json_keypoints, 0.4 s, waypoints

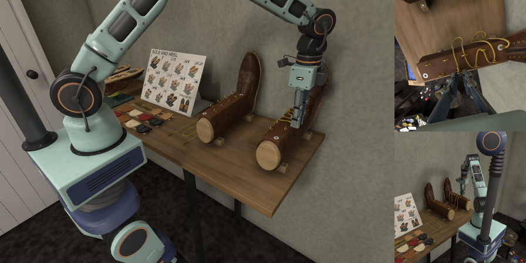R 499 -371 160, 1 0 -100, 100 1 1, 16. Base. Camera -147 -558 534, 60 59 -54, 66 -75 -8
{"arm": {"points": [498.7, -370.8, 280.4, 481.5, -370.7, 160.3, 517.5, -370.4, 160.5]}, "base": [0.0, 0.0, 0.000]}

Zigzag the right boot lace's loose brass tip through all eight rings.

{"arm": {"points": [497.8, -370.8, 279.8, 488.0, -370.4, 159.7, 509.0, -370.2, 159.8]}, "base": [-0.1, 0.0, 0.000]}
